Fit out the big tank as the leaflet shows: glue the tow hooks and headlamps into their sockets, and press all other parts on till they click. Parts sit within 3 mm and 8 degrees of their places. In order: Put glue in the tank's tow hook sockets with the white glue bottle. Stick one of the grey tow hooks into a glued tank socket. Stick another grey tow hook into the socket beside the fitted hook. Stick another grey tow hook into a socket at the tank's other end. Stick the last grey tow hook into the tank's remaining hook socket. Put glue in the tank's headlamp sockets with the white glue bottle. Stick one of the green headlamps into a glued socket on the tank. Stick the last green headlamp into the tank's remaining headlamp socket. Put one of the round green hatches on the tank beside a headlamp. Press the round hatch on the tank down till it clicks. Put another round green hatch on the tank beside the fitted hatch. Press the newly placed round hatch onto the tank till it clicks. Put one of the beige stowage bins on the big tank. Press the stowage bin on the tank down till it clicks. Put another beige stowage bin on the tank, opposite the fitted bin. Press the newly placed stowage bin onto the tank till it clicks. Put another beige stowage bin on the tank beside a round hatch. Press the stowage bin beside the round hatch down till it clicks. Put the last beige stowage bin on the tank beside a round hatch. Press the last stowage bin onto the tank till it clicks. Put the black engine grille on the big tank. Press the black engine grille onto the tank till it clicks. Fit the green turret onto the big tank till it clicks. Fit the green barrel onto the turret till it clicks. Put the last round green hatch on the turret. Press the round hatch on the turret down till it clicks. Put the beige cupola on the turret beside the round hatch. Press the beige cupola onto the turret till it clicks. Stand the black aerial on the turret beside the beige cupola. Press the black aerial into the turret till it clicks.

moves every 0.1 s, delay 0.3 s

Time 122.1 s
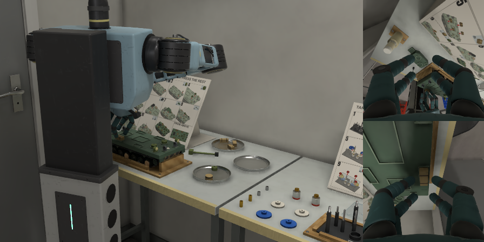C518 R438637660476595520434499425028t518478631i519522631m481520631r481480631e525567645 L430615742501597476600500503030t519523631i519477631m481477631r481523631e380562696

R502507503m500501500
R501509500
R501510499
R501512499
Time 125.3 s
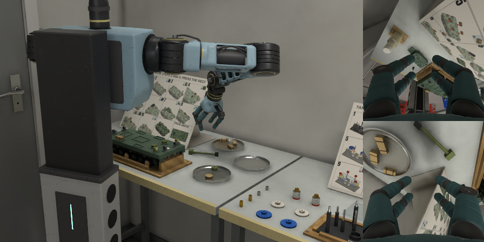C518 R526638681482591538409499459041t518471631i519529631m481529631r481471631e561559595 L430615742501597476600500503030t519523631i519477631m481477631r481523631e380562696

R514517502
R504508501
hold
hold
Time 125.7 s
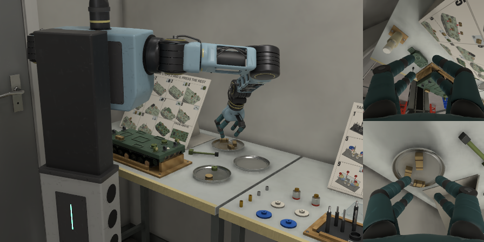C518 R545648685485590541405499469041t518471631i519529631m481529631r481471631e561561595 L430615742501597476600500503030t519523631i519477631m481477631r481523631e380562696

hold
hold
hold
R498499500
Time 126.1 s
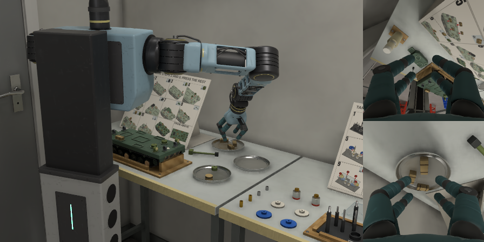C518 R547650685486590542405500469041t518471631i519529631m481529631r481471631e561562596 L430615742501597476600500503030t519523631i519477631m481477631r481523631e380562696

R497499500
hold
hold
hold
R499509499t500509500i500490500m500491500r500510500
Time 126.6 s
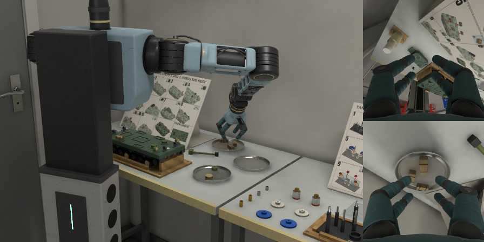C518 R546650686487590542405500469041t518471631i519529631m481529631r481471631e561562596 L430615742501597476600500503030t519523631i519477631m481477631r481523631e380562696

R499518499t500512500i500488500m500488500r500512500
R499523498t500512500i500487500m500488500r500513500
R499521499t500505500i500498499m500495500r500502499
R499513498t500504499i500493498m500494498r500507498
R499506499t500504500i500496500m500496500r500505500
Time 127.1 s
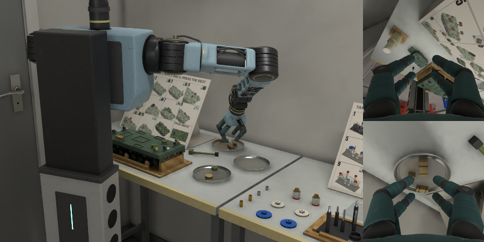C518 R546653686486590542405500469028t518478631i519522631m481523631r481478631e560563597 L430615742501597476600500503030t519523631i519477631m481477631r481523631e380562696

Rt500502499i500496499m500497499r500504499
Rt500504499i500493498m500494498r500506498
Ri500493497
Rt500505498i500492497m500494498r500505498
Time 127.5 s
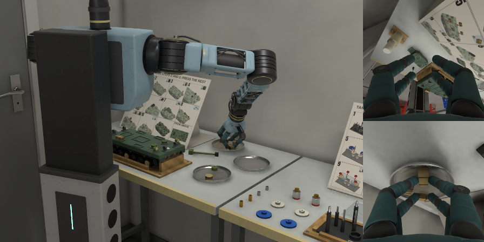C518 R546658686486590542405500469014t518485631i519515631m481515630r481485630e560565599 L430615742501597476600500503030t519523631i519477631m481477631r481523631e380562696

Rm500497499
R497497499i500493498
R490488496500499500500t500504499
R479477493500497500500
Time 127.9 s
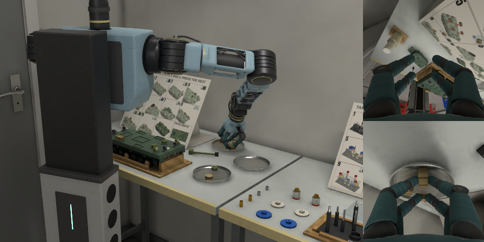C518 R546658686487590542405500469012t518486630i519514630m481510628r481491629e560565599 L430615742501597476600500503030t519523631i519477631m481477631r481523631e380562696

R459473487500494500500
R440474482500492500500
R426478480500490500500e501494498
R421480481500489501500e499496508
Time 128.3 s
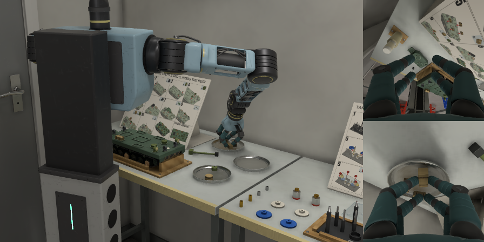C518 R543655685486590541405500468012t518486630i519514631m481508628r481492628e560564598 L430615742501597476600500503030t519523631i519477631m481477631r481523631e380562696

R419482484500488501500
R419483487500487501500
R418484490500487501500
R418484494500486501500e486505546
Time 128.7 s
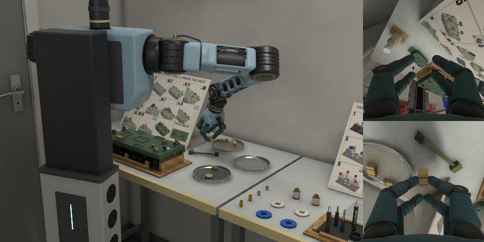C518 R521647678482590540409501458012t518486630i519514631m481508628r481492628e561561596 L430615742501597476600500503030t519523631i519477631m481477631r481523631e380562696

R418484499500486501500e479504555
R420485505500485500500e473502560
R423487512500484500500e465504561
R429491517500484500500e461506556
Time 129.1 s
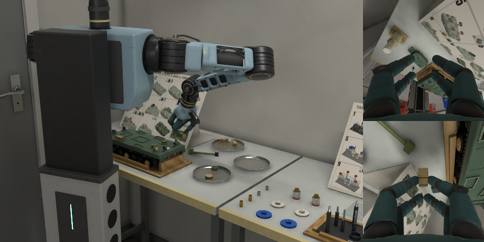C518 R492641675476590537417500445012t518486630i519514631m481508628r481492628e558563607 L430615742501597476600500503030t519523631i519477631m481477631r481523631e380562696

R444497517500487501500e465505543
R461503514501491501500e473505529
R479504508501495501500
hold
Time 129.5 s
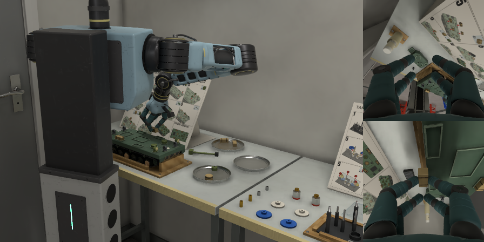C518 R465637678470590531428500430012t518486630i519514631m481508628r481492628e547564628 L430615742501597476600500503030t519523631i519477631m481477631r481523631e380562696

hold
hold
hold
hold
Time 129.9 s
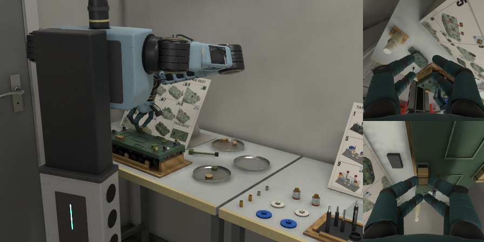C518 R454638682467590529434500424012t518486630i519514631m481508628r481492628e539566636 L430615742501597476600500503030t519523631i519477631m481477631r481523631e380562696

hold
R501500499
R502500499
hold
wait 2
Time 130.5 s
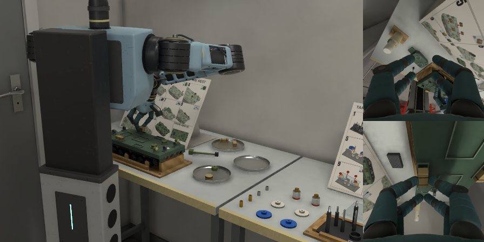C518 R455638682467590529434500424012t518486630i519514631m481508628r481492628e539566636 L430615742501597476600500503030t519523631i519477631m481477631r481523631e380562696

R500501498
R500502498499501500500
R500502498
R500502499
R499502500
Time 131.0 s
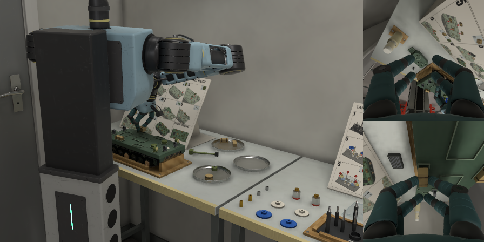C518 R455638682467590529434500424012t518486630i519514631m481508628r481492628e539566635 L430615742501597476600500503030t519523631i519477631m481477631r481523631e380562696

R499503500
R499503499
R500503499
hold
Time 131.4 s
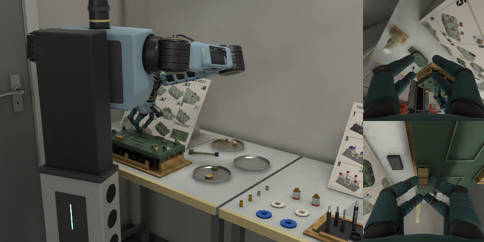C518 R455639682467590528434499425012t518486630i519514631m481508628r481492628e539566635 L430615742501597476600500503030t519523631i519477631m481477631r481523631e380562696

hold
hold
Rt500503499i500494498
R500501499t500501500i500498499
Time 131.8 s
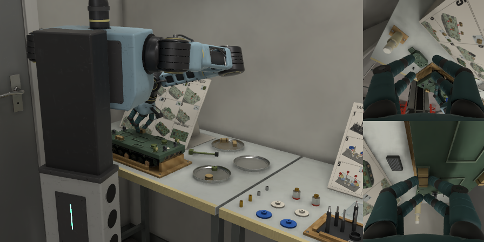C518 R455640682467590528434499425012t518486630i519514631m481508628r481492628e539567635 L430615742501597476600500503030t519523631i519477631m481477631r481523631e380562696

Rt500499500i500501500m500501500r500499500
R500499499t500497500i500503500m500503500r500497500
R500495499t500495500i500505500m500506500r500494500
R500490499t500493500i500507500m500509502r500490502
R501486500t500495500i500505500m500509502r500490502
R503486502m500508502r500492502
R507490506
